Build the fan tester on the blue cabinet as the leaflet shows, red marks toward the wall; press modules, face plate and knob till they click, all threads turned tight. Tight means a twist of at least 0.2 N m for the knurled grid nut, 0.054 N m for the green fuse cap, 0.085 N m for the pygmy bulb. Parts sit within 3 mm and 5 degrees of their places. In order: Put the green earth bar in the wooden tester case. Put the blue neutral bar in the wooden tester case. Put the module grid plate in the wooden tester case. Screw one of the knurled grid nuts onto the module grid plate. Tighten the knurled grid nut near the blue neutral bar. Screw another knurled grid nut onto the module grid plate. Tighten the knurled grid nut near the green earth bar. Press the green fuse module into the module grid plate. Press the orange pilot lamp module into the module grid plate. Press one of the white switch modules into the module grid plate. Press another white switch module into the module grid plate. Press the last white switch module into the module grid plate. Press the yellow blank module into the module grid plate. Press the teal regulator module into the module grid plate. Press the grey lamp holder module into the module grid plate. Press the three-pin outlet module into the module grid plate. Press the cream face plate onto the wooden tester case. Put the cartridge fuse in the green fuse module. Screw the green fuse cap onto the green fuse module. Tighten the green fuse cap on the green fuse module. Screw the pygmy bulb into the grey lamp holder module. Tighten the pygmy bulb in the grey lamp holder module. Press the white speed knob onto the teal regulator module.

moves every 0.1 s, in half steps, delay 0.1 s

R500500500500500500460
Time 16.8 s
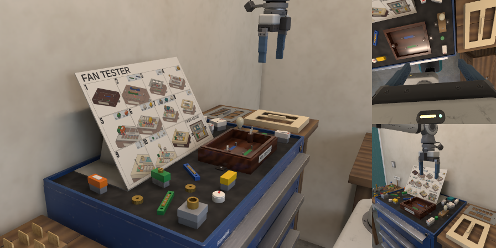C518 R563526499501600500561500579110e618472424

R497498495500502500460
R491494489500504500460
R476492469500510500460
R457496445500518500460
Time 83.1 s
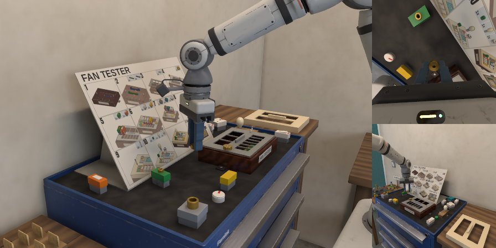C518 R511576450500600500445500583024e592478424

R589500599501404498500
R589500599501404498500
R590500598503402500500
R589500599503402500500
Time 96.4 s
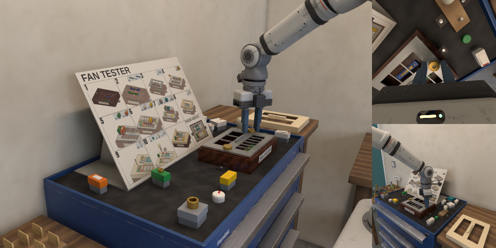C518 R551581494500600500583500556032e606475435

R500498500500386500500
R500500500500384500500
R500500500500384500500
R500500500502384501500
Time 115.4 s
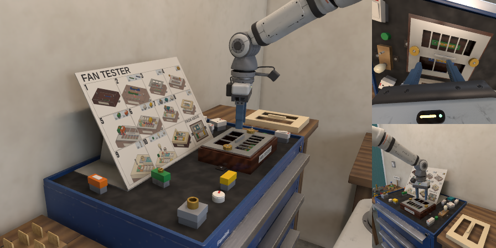C518 R536573479501600501483501401057e603475428

R403500404500444500500
R403500404499444502500
R403502404497444500500
R404502403497444500500
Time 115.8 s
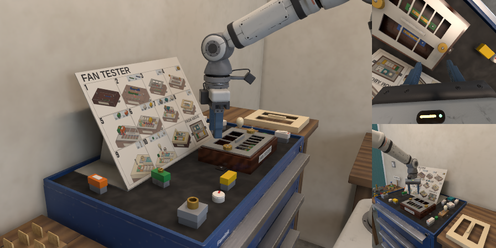C518 R515573459501600501523501403057e593477425

R402500403499444502500
R403502404499444502500
R411510411500448500500
R420518421500454500500
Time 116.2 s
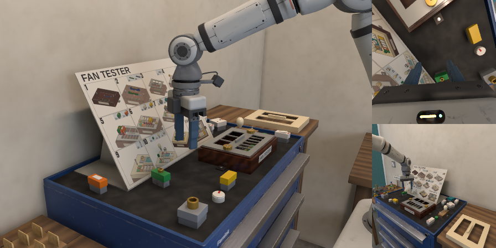C518 R496573439501600501559500420057e579483421

R443524446499468502500
R469528471499484502500
R489518491499494502500
hold
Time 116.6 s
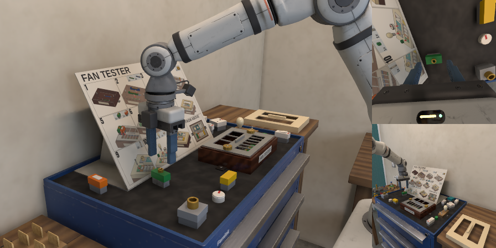C518 R485578429501600501574500433057e572487419

hold
hold
hold
R500520500
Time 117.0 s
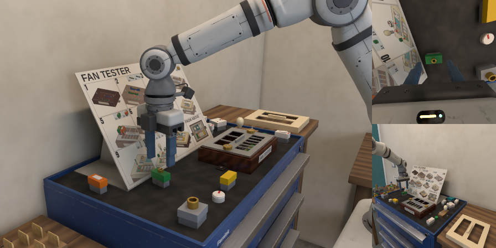C518 R485578429501600501574500433057e572487419

R500536500
R499542502
R499534502
R500526500
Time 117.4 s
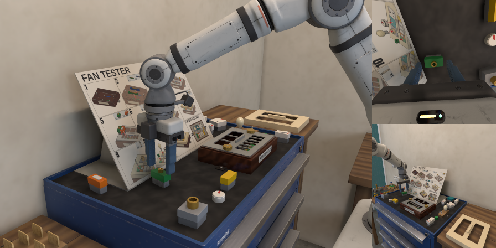C518 R485585429501600501574500433057e569489419

R500518500
R500510500
hold
hold
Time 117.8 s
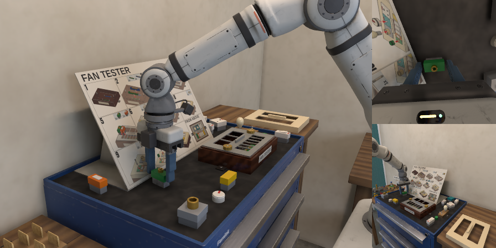C518 R485588429500600501574500433057e569489419

R501500498500500500480
hold
hold
hold
hold
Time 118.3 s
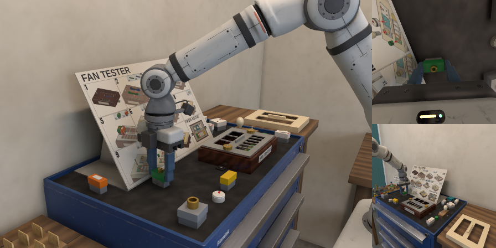C518 R485589429501600501574500433044e569489419

hold
hold
R500500500500500500491
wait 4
R500486500
R503468503
R516438509500498500500
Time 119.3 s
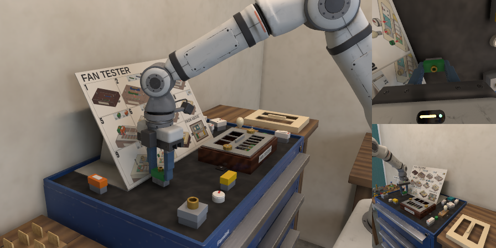C518 R485586429501600501574500433044e570488419

R534416519500496500500
R565418537500494500500
R595438552500492500500
R614466563500490500500
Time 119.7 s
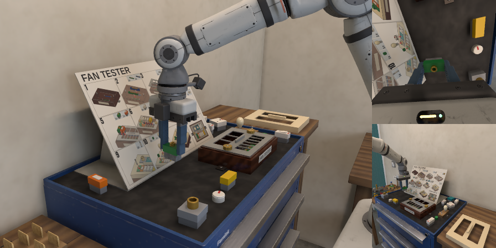C518 R498570436500600501577501436044e585480420

R620488569501490498500
R622500570500490497500
R622500570500490497500
R616500565501490498500
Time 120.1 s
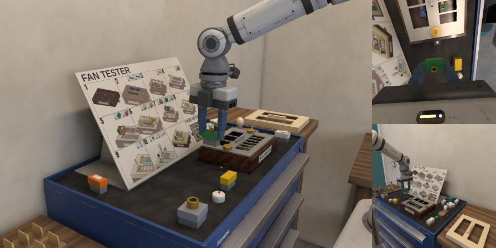C518 R523569451500600500581500442044e604474421

R601500557501490498500
R570502538
R539502522501496498500
R515500510
